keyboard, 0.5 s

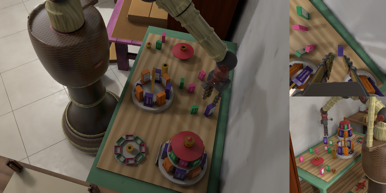R 324 1067 681, -1 100 0, 55 1 -83, 38. Base. Camera 1986, 0 84 54, 100 0 0

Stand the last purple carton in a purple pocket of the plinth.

> d13 f14 s2
